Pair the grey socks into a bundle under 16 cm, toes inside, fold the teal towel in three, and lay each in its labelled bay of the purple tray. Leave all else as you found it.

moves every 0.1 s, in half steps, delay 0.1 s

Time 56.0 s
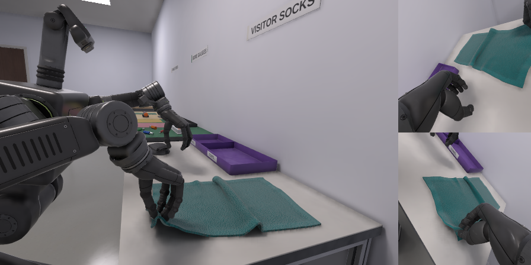C510 R479564349499600500573501569001t516537625i522553626m504552626r487547622l472549609e419529268 L478550432500600500404500528040t515481624i521426625m504426625r488425622l472423609e428507514

R501510497500504500500
R502520495499508498500
R502524495499510498500
R501520497499510498500t501523491i498486495l500501500
R501510497t501514495i499494498m500500498r500507500l498506501
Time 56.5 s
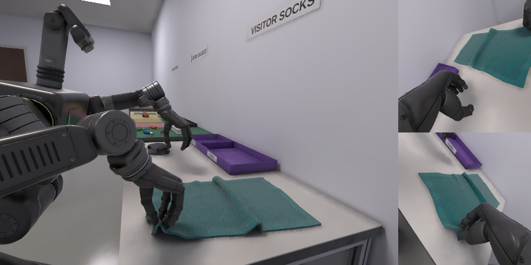C510 R480569348500600499577500564001t516537625i521553626m504552626r487547622l472549609e417530268 L478550432501600500404500528040t515481624i521426625m504426625r488425622l472423609e428507514

R499502498500504500500t500496499i500509500m499512500r499516501l498516501
Rt499484499i500519500m500518500r500524500l500523500
Rt499481500i500520499m500515499r501517500
Rm500511499r501509499
Rt500495500i500505499r500506499l501506499
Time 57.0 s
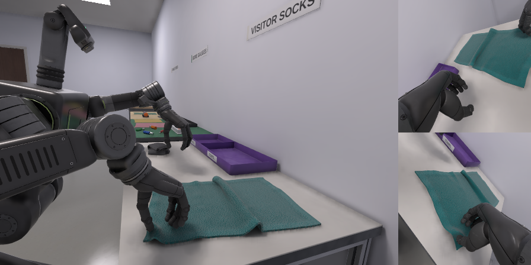C510 R480570347500600499578500563039t515519624i521574626m504573625r488571622l471573610e417530268 L478550432501600500404500528040t515481624i521426625m504426625r488425622l472423609e428507514

hold
hold
hold
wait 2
R499494503 L499500498500498500500
R503478503 L512504482500494500500
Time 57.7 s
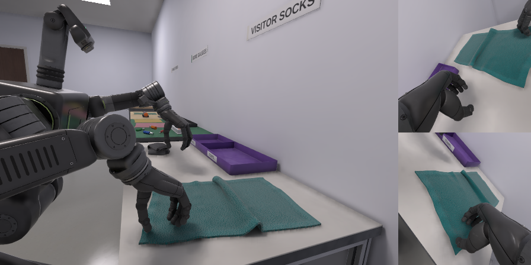C510 R480569347500600499578500563040t515519624i521574625m504574625r487575621l472577609e417530268 L478550432500600500404500528040t515481624i521426625m504426625r488425622l472423609e428507514

R512460502500504500500 L526510463500488500500
R532456504500514500500 L537516443500486500500
R551460507500524500500 L543520432500486500500
R567476509500530500500 L548524428500486500500e556502418
R576490509500532500500 L549524425500486500500e552504413
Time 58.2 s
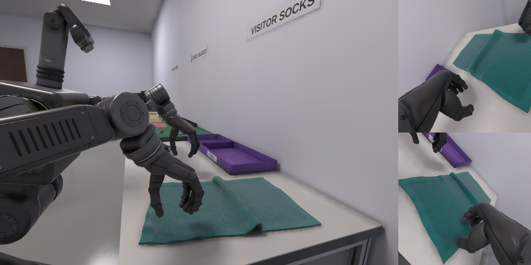C510 R492561348499600500588501548040t515519624i521574625m504574625r487575621l472577609e428522270 L490555415500600500401500515040t515481624i521426625m504426625r488425622l472423609e441508498

R576502509499530498500 L549526425499486498500e547510411
R573510508499530498500 L546532429499486498500e541516411
R556524509499532498500 L536542446499484498500
R537534506499530498500 L522550465500486500500
R517538504499524498500 L508548483500488500500
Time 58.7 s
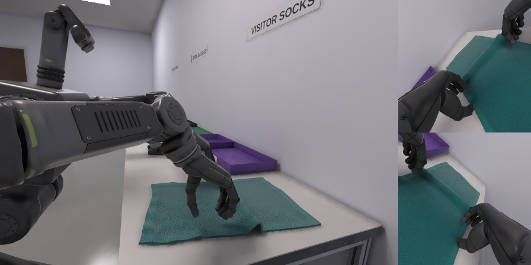C510 R507567350500600499597501523040t515519624i521574625m504574625r487575621l472577609e442514276 L500566401499600501400499503040t515481624i521426625m504426625r488425622l472423609e451512478

R505532502500516500500 L502538495499492498500
R498516501500508500500 L498520501
R496502502
R496498502e499496498
Re499496498
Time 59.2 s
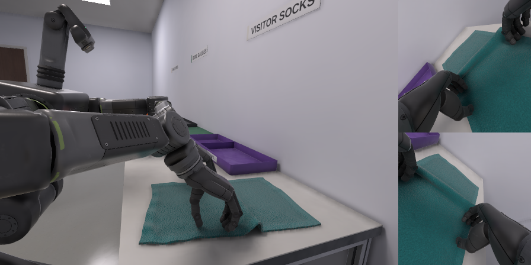C510 R508570350500600499599501517040t515519624i521574625m504574625r487575621l472577609e444514277 L500570400500600500400500500040t515481624i521426625m504426625r488425622l472423609e451516477

hold
hold
L498498501
R498500501 L498500501
R498502501 L498504501
R498504501 L496504502
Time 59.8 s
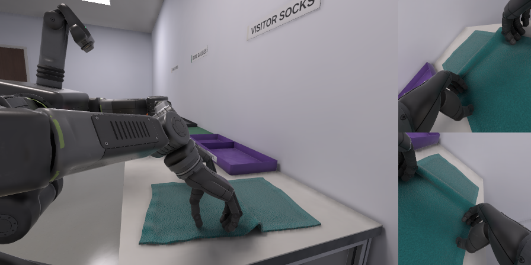C510 R508571350500600499598501517040t515519624i521574625m504574625r487575621l472577609e444514278 L500571400500600500400500500040t515481624i521426625m504426625r488425622l472423609e451516476

R498504501 L496504502
R496504502 L498504501
R496506502t500504500i500498500m500498500r500498500l501496500 L498506501t500498500i500502500m500503500r500503500l500502500
Rt500506500i500496500m500496500r500495500l501494500 Lt500496500i500505500m500505500r500506500l500504500
R498504501500500500500l500494500 Ll500504500
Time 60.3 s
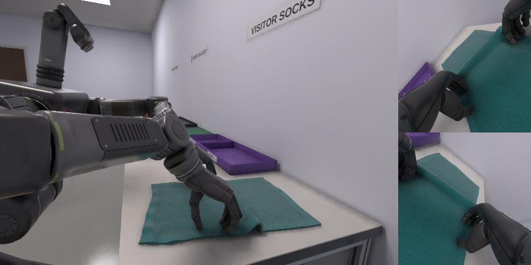C510 R508572350500600500598500517038t514520624i521574625m504573625r487574621l473575609e444514278 L500572400500600500400500500038t515480624i521427625m504427625r488427622l472424609e451517476

Rt501505500i500496500m500496501r500495500l500495500 Lt500496500i500505500m500505500r500506500l500504500
Rt501505500i500496500m500496501r500495500l500495500 Lt500496500i500505500m500504500r500506500l500505500
Ri500496500m500496500l500495500 L496506502i500505500m500504500r500506500
Rt500505500i500496500m500495500r500496500l500495500 Lt500496500i500505500m500504500r500506500l500505500
Rt500505500i500496500m500495500r500496500l500495500 Lt500496500i500505500m500504500r500506500l500505500
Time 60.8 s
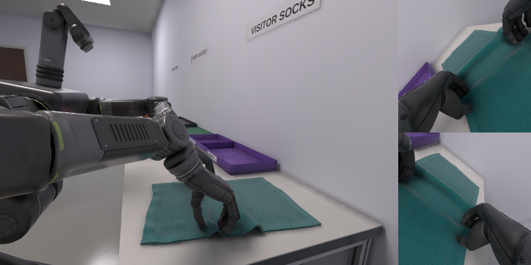C510 R508572350500600500599500517027t515526625i521568625m504567625r487566621l472566609e444514278 L500572400500600500400500500027t515476624i521434625m504435625r488437622l472431609e451517476

Rt500505500i500496500m500495500r500496500l500495500 L498504501t500496500i500505500m500504501r500506500l500506500
Rt500506500i500495500m500495500r500495500l500495500 Lt500495500i500505500m500504501r500506500l500506500
Rt500506500i500496500m500495500r500495500l500495500 Lt500495500i500505500m500504500r500506500l500506500
Rt501506499i500495500m500495500r500495500l500495500 Lt500495500i500505500m500505500r500506499l500506500
Rt501507499i500495500m500495500r500495500l500495500 Lt500495500i500506500m500505500r500506499l500506500
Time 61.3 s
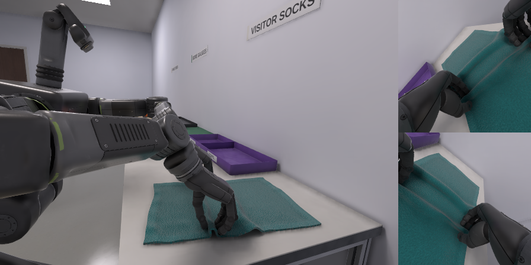C510 R508572350500600500599500517013t514532625i521561625m504559625r487559621l472558609e444514278 L500572400500600500400500500015t515471624i521441626m504441625r488446622l472440610e451517476

R498504501i500495500m500495500r500495500l500495500 Lt500494500i500506500m500504500r500505500l500506500
Rt500503500i500495500m500495500r500495500l500495500 Lt500493500i500506500m500505500r500504500l501506500
Rt501500500i500494500m500494500r500495500l501495500 Lt500497499i500507499m500505500l501506500
Ri500494500m500494500r500495500 Li500507498m500506500
R496504500i500493499m500494499r500495500 L496504502m500506500
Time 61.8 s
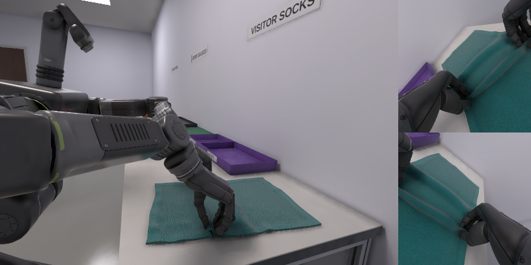C510 R508571350500600500599500517005t514534625i521555626m504553626r487551622l472550609e445514278 L500571400500600500400500500006t515469625i521448626m504447626r488453621l472450610e451517476

Ri500492498m500494499 L496504502t500495499i500503499m500501499
Rt501511497m500497498 Lt500487497i499506498m500501498
Rt502520494i499491496m501495497 Lt501480494i499509496m500502497
Rt503526491i498488495m501494496 Lt502476492i498512495m501505498
hold
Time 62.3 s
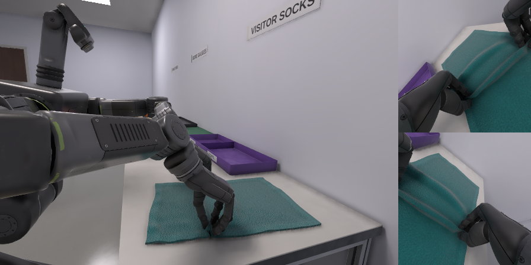C510 R508571350500600500599500517002t515534625i521552626m504551626r487547622l473549609e444514278 L500572400500600500400500500003t516468625i522450626m504449624r488453621l473451610e451517476

hold
Li499513495
Lt502477492i500514495
R498488501499500498500 L499488503
R501464502501500497500 L501464502500498496500
R503438503502498495500 L503438501500498494500m500506497
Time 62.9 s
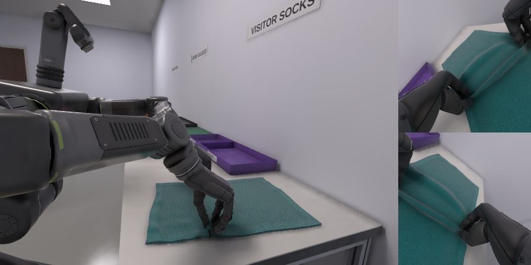C510 R508567351501600500598499517001t514535625i520553626m504551626r487547622l473549609e444514277 L501567400502600500400502499002t517467625i524450626m505449625r488453621l473451610e451515476

R503424503501498493500 L504424500500500494500t500477492
R505418507 L507418501500500494500
R509420507500500496500 L510420502500498494500e495456493
R514422507502498495500 L514424503500498494500t500477492i495514494
R516424506501498493500 L517426504500498496500m500507497
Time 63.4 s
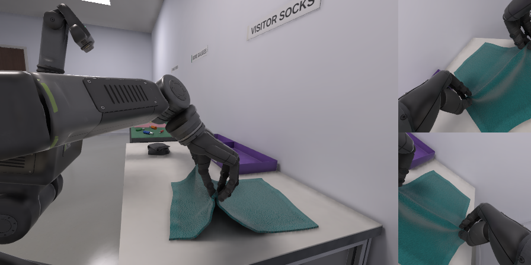C510 R511549352506600501598494519001t514536625i520553626m504551626r487547622l473549609e444510278 L503549400506600500400506498002t517466625i522449626m505449625r488453621l473451610e450505476

R515432505 L515432505500500496500
R513442505500500494500 L515442505500500494500i501516494
R509464505500498496500 L508464503
R503482503 L501484502
Lt500476491
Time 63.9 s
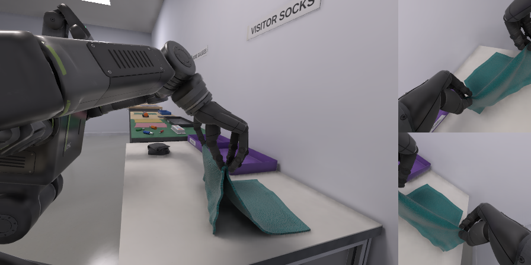C510 R514537352510599502598490520001t514536625i520553626m504551626r487547622l473549609e446507280 L507537401509600500400509498001t517466625i527451625m504450625r488453621l473451610e449500475

Li492512495
hold
hold
Li499515494
hold
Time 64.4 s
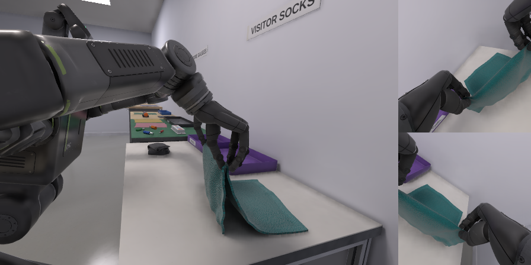C510 R514537352510599502598490520001t514536625i520553626m504551626r487547622l473549609e446507280 L507537401510600500400510498001t514466625i521449626m504450625r488453621l473451610e449500475

hold
hold
hold
hold
hold
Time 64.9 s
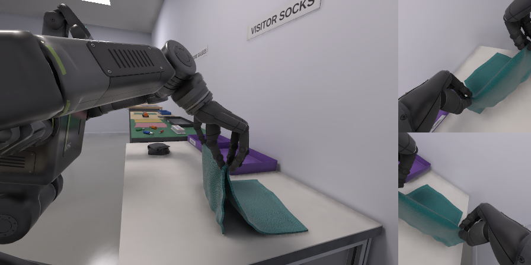C510 R514537352510599502598490520001t514536625i520553626m504551626r487547622l473549609e446507279 L507537401510600500400510498000t515466625i526451625m504450626r488453621l473451610e449500475

hold
R524500505500502496500e507490506 L525500507500500496500
R552504510501502493500 L553504512501500491500
R573510515501502491500 L574512516501502491500e506514489
R582516515501502491500 L583516517501502491500e505514487
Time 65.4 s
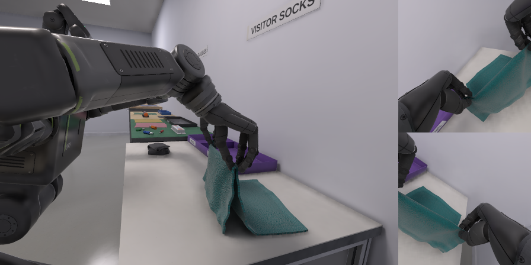C510 R524539354513599502597486519001t514536625i520553626m504551626r487547622l473549609e450504283 L516539403514599500401514499000t515466625i526451625m504450626r488453621l473451610e450502474

R582520515502502490500 L583520517500502489500
R577526513502502490500 L578526515500502489500
R575536512502502490500 L575536514500502489500
R570544512502504490500e535504531 L571546513498502490500
R563556510501504491500 L566556511498502490500
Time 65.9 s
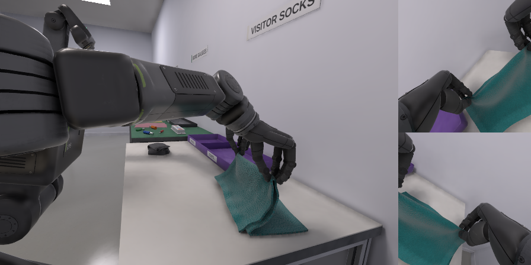C510 R545548357520598504596479516001t514536625i520553626m504551626r487547622l473549609e459504291 L538547406521598500402521500000t515465625i526451625m504450626r488453621l473451610e452510468

R557562511500502489500 L559564510500502489500
R547568508502502488500 L547568508500502489500e506544474
R537566506502502490500 L537568506500502489500e503542477
R526558504502502490500 L526558506500502489500
R517546504501502491500t503522492 L515546505501502491500i494512495
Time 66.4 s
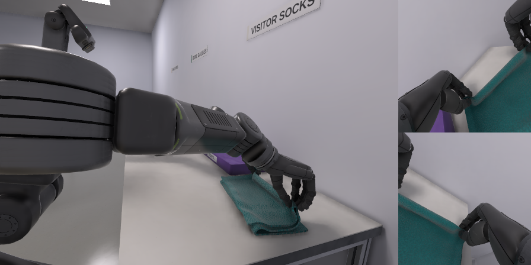C510 R557565359528596504595472514001t514536624i520553626m504551626r487547622l473549609e466510297 L550565408529596500404529502000t515465625i526451625m504450626r488453621l473451610e454521463

R508524503501502493500t503515495i501492497m500498498r500505501l499505501 L508524503500502494500t501484494i494507497m500501498r499495501l499495500
Rt502501498i501505499m500508499r500512501l498513501 Lt500497498i495494500m500491499r499485501l498490501
Rt501492500i501513500m500513500r500514500l500518500 Lt500506499i496484500m500485500r500483500l499484500
Rt500490500i500512498m500513499r500514499 Lt501509500i499485499m500486500r501489499l500485500
Rt500490501i500509499m500508500 Lt501510501i498486498m500491500r500493500l501491499
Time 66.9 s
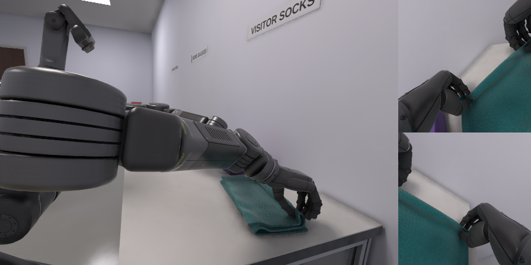C510 R559568359531595505594469513021t515530624i521565625m504566625r487564622l472567609e467512297 L552568408531595499405531503020t515470624i522436625m504434625r488437621l472434610e454523463

Rt500495501i500503500m500503500l500503500 Lt501507501i499495500m500497500r500496500l501495499
Lt501505501
Ri500499500 Li501502501m500501500l500499500
Rt500499500m500499500
Lt500502500i500501500
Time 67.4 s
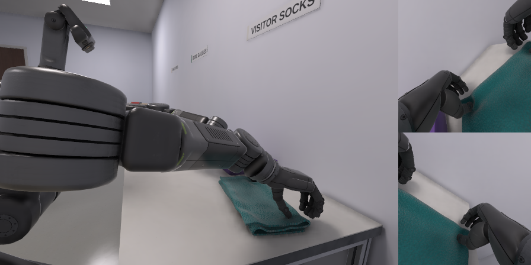C510 R559568359531595505594469513024t515527624i521566625m504566625r487566621l472569610e467512297 L552568408531595499405531503026t516475624i521434625m504434625r488433622l472431609e454523463

hold
Lt499501500
R496492502t500496500i500503500m500503500r500503500l500503500 L496494502t499505500i500496500m500496500r500496500l500496500
R494468500499500503500t500489499i500508500m500509500r500509500l500509500 L494470500501500502500t499511500i500490500m500490500r500490500l500490500
R487444499498500505500t500483499i500512500m500513500r500513500l500512500 L485442500500500504500t500516500i500488500m500488500r500488500l501489500
R457434496499498509500t500488500 L453434496499498509500t500512500l500492500
R425450493498498512500t500496500 L419450493501498513500t500502500
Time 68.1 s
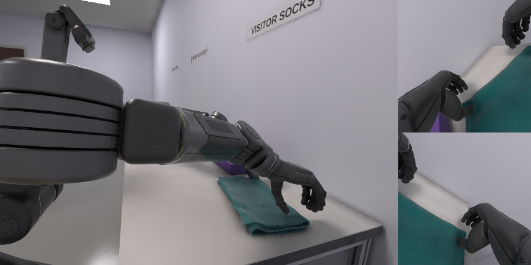C510 R557561359528596504595471513048t515514624i521576625m504577625r487577621l472579610e465508295 L550561408529596499404529503049t515487624i521423625m504423625r487422622l473420609e454518465

R403474487497498514500t500502501m500501500 L398476491502498514500t500497500
R397502487497498514500 L391502489500500515500
R411532490497498514500e469508468 L407532491500500515500
R434554493497498514500 L430552495500498515500
R466558497497498512500 L462560499501498513500e501522502
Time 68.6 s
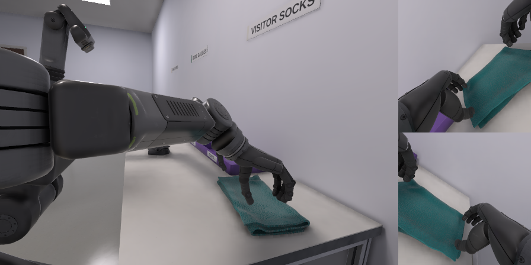C510 R534560356517598503597482516050t515514625i521579625m504579625r487580621l472581610e455509286 L526560405518598500402518502050t515486624i521421625m504421625r487420622l472418609e452518475

R487552499498500510500 L485552500499500509500e501520497
R496526502500500504500 L496528500
hold
hold
hold
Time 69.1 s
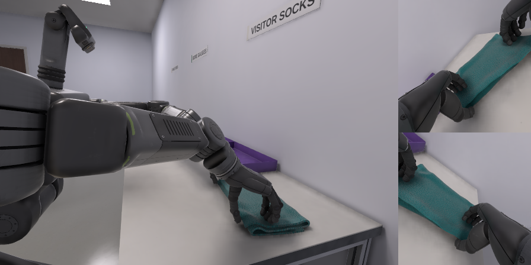C510 R531569355512599502598488516050t515514625i521579625m504579625r487580621l472581610e456511286 L522569405513599500401513501050t515486624i521421625m504421625r487420622l472418609e452521475

hold
hold
R498500501 L498500501
R498504501 L498504501
R498506501 L499506503
R499504503 L499504503
